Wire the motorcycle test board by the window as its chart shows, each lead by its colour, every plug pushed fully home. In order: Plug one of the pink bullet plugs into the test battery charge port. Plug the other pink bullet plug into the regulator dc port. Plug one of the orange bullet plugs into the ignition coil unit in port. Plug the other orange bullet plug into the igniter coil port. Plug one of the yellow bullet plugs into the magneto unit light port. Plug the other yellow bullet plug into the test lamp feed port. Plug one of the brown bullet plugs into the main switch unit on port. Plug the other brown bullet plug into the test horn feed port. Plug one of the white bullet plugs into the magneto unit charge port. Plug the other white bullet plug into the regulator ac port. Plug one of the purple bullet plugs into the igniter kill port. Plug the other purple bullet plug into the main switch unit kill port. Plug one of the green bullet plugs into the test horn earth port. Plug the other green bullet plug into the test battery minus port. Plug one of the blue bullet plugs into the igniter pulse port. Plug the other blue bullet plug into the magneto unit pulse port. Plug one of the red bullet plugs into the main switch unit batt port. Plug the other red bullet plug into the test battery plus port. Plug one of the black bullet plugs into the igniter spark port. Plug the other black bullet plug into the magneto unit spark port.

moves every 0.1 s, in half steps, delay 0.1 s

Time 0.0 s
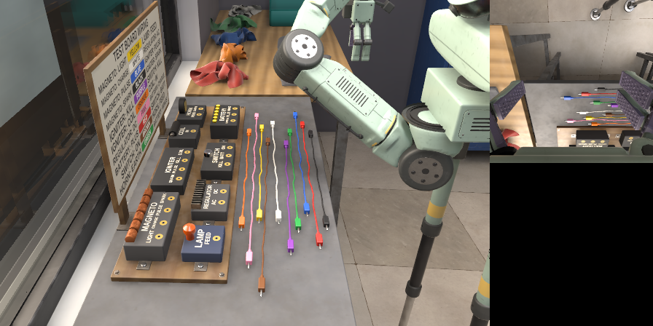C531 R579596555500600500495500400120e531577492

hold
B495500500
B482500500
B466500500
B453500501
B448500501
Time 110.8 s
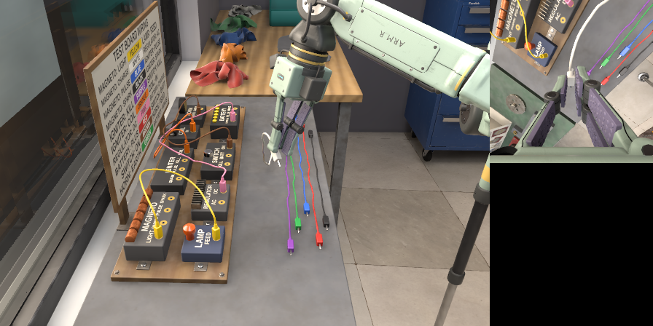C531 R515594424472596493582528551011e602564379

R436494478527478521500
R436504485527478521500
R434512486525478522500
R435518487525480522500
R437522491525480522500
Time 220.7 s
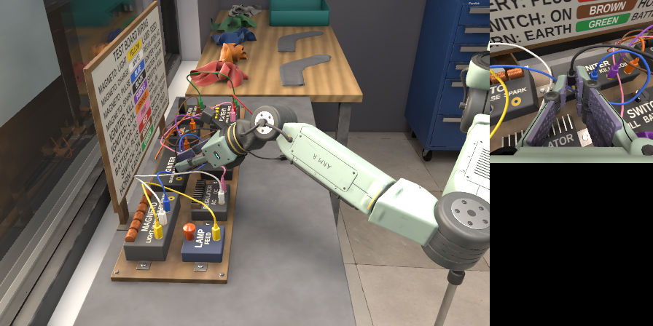C531 R467625458423555532537498593011e583612383

R506506493
R513502485
R516500482
R518500481
R519500483
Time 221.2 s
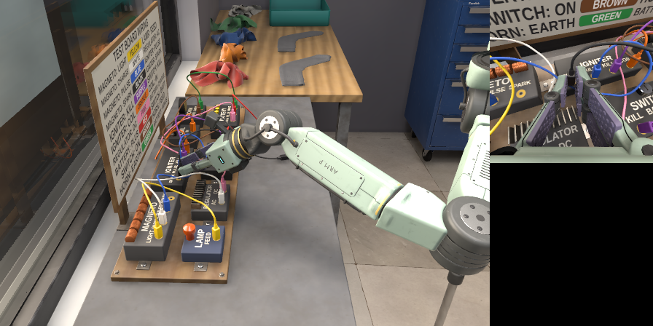C531 R471626455423555532537498593011e588613381

R515500485
R509504490
R503506497
R500492500
R500476500
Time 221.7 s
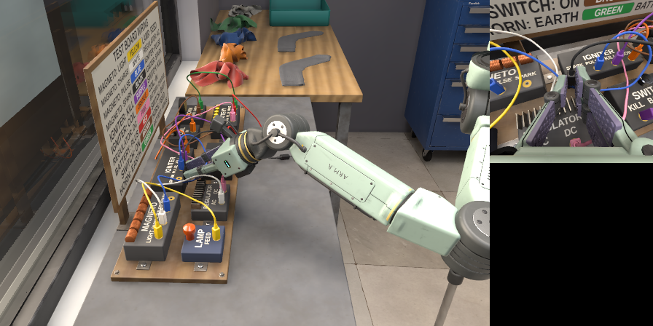C531 R473626453423555532537498593011e590614380

R500468500
R498472501
R490482511
R479494522
R475500527
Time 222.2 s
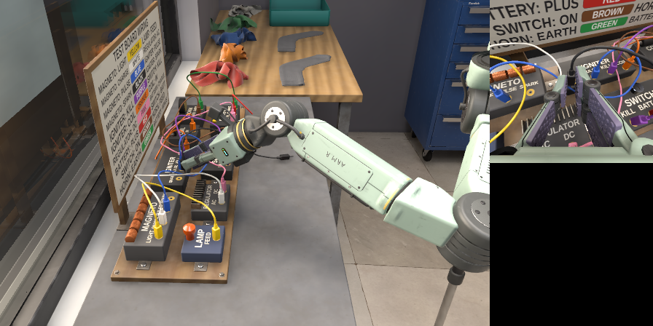C531 R471621454423555532538498593011e588610380

R476504524
R485516515
R496528506
R500524500
hold
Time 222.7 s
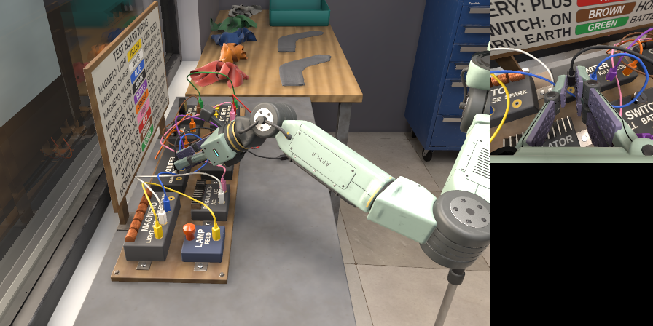C531 R467625459423555532537498593011e583611384

hold
hold
R500504500
R502510499499500503500
R502514499
R500516500
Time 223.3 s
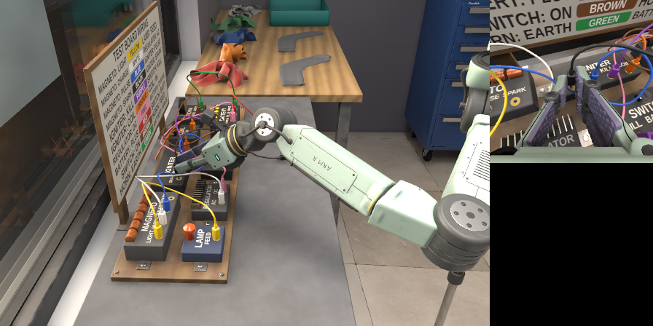C531 R467627458422554532537499593011e583613383

R499518503499500498500
R498524501498500495500
R498530501
R498532501
R498532501
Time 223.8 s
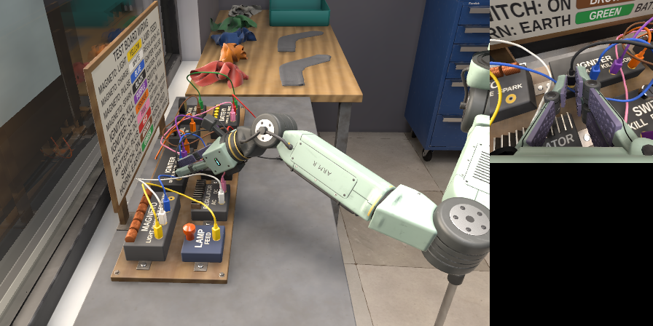C531 R467629459422554532538499593011e584615384

hold
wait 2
R498514501498500496500
R500508500499500498510
R500504500499500498507
hold
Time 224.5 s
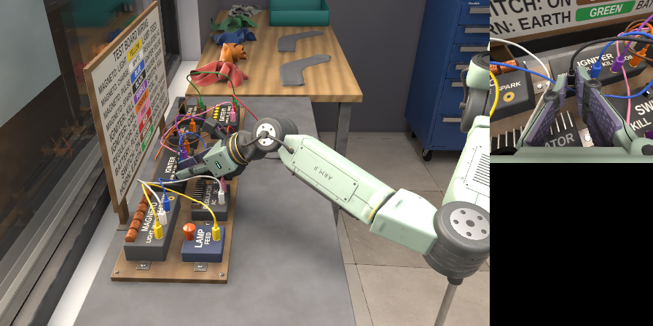C531 R468631458422554532538499593014e585617384

hold
hold
hold
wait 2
R513482494
R528462490501498497500
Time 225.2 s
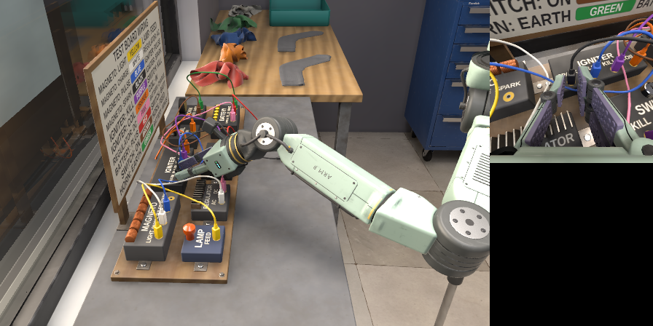C531 R468631458422554532538499593018e585616383

R539440494501494488500e505446487
R541428504500492476500e485414496
R541428514499488468500
R540436521500486465500
R543446527499486463500
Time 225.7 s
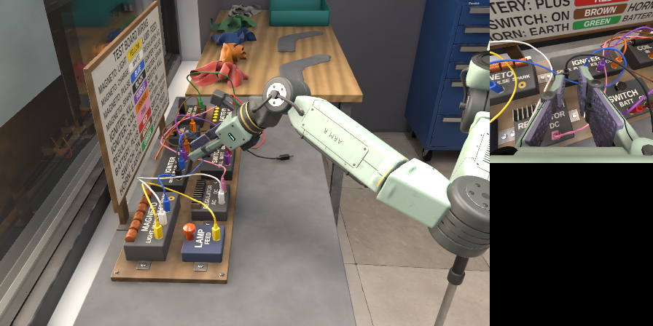C531 R478614459431567526530493595018e582596383

R545452532499486463500
R549456537501486462500
R551462541500486461500
R551470541498486461500
R552474543498486461500
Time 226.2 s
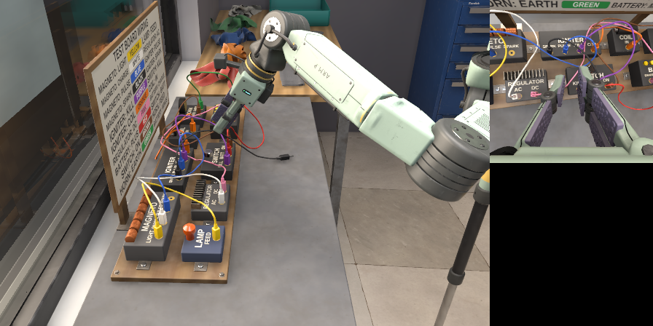C531 R490603467452585520515486598018e574581390

R553484544501486462500
R554490546501486462500
R553500544499486463500
R553506544499486463500
R551516545500486461500
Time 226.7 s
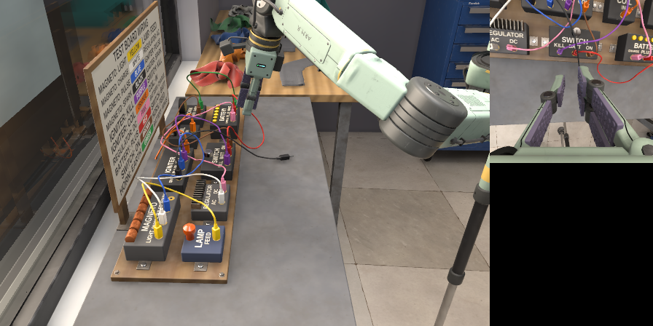C531 R504599478481597515497484599018e566570401

R547524542501486462500
R544534539499486463500
R543542538501486462500
R536552532501486462500
R530560528501486462500e477526521
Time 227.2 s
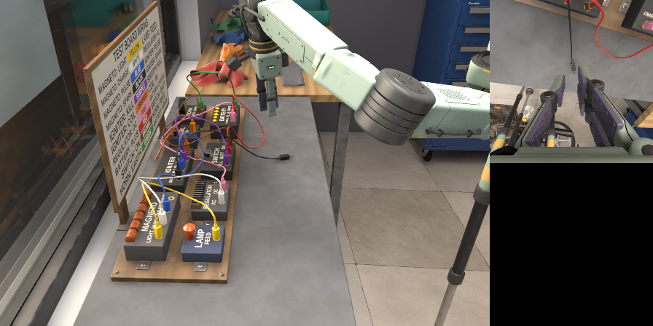C531 R516606490513598514479488597018e558572410

R523562522499486463500e482518519
R519566518500486465500e481528517
R512574512500488470500
R506576508501492478500
R504560505501496488500
